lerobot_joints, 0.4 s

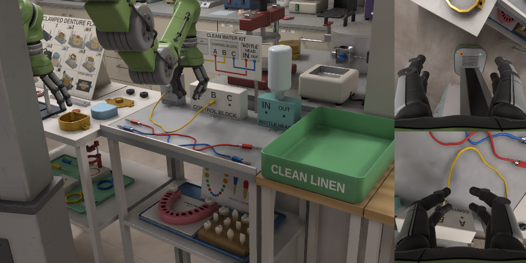R joints 4 38 -5 78 115 154 29, 586 -233 948, -7 1 -100, 15 99 0, 34, tips 18 -25 147, 18 25 147, -18 26 147, -18 -26 147. L joints -10 -45 74 89 106 163 -154, 359 148 987, 0 0 -100, 0 -100 0, 126, tips 18 74 147, 18 -74 147, -18 -74 147, -18 74 147. Torso joints 790. Base. Camera -804 -604 1459, 88 22 -41, 22 -97 -5
{"right_j1.pos": 4.1, "right_j2.pos": 38.4, "right_j3.pos": -5.5, "right_j4.pos": 78.3, "right_j5.pos": 114.6, "right_j6.pos": 154.4, "right_j7.pos": 28.8, "right_grip.pos": 27, "right_thumb_x.pos": 18.3, "right_thumb_y.pos": -25.0, "right_thumb_z.pos": 146.8, "right_index_x.pos": 18.4, "right_index_y.pos": 25.4, "right_index_z.pos": 146.6, "right_middle_x.pos": -18.4, "right_middle_y.pos": 25.8, "right_middle_z.pos": 147.0, "right_ring_x.pos": -18.4, "right_ring_y.pos": -25.6, "right_ring_z.pos": 146.8, "left_j1.pos": -10.2, "left_j2.pos": -44.8, "left_j3.pos": 74.3, "left_j4.pos": 88.5, "left_j5.pos": 106.1, "left_j6.pos": 163.5, "left_j7.pos": -153.6, "left_grip.pos": 100, "left_thumb_x.pos": 18.4, "left_thumb_y.pos": 74.0, "left_thumb_z.pos": 146.6, "left_index_x.pos": 18.4, "left_index_y.pos": -74.1, "left_index_z.pos": 146.5, "left_middle_x.pos": -18.4, "left_middle_y.pos": -74.1, "left_middle_z.pos": 146.5, "left_ring_x.pos": -18.4, "left_ring_y.pos": 74.1, "left_ring_z.pos": 146.5, "t1.pos": 790.1, "forward.pos": 0.0, "left.pos": 0.0, "turn_left.pos": 0.0}

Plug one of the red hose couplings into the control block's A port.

{"right_j1.pos": -2.3, "right_j2.pos": 32.9, "right_j3.pos": -0.1, "right_j4.pos": 81.0, "right_j5.pos": 106.4, "right_j6.pos": 161.8, "right_j7.pos": 3.5, "right_grip.pos": 27, "right_thumb_x.pos": 18.3, "right_thumb_y.pos": -25.0, "right_thumb_z.pos": 146.8, "right_index_x.pos": 18.4, "right_index_y.pos": 25.0, "right_index_z.pos": 146.6, "right_middle_x.pos": -18.4, "right_middle_y.pos": 26.3, "right_middle_z.pos": 147.2, "right_ring_x.pos": -18.4, "right_ring_y.pos": -26.0, "right_ring_z.pos": 147.0, "left_j1.pos": -10.2, "left_j2.pos": -44.8, "left_j3.pos": 74.2, "left_j4.pos": 88.6, "left_j5.pos": 106.2, "left_j6.pos": 163.5, "left_j7.pos": -153.6, "left_grip.pos": 100, "left_thumb_x.pos": 18.4, "left_thumb_y.pos": 74.0, "left_thumb_z.pos": 146.6, "left_index_x.pos": 18.4, "left_index_y.pos": -74.1, "left_index_z.pos": 146.5, "left_middle_x.pos": -18.4, "left_middle_y.pos": -74.1, "left_middle_z.pos": 146.5, "left_ring_x.pos": -18.4, "left_ring_y.pos": 74.1, "left_ring_z.pos": 146.5, "t1.pos": 790.1, "forward.pos": 0.2, "left.pos": -0.1, "turn_left.pos": 0.0}
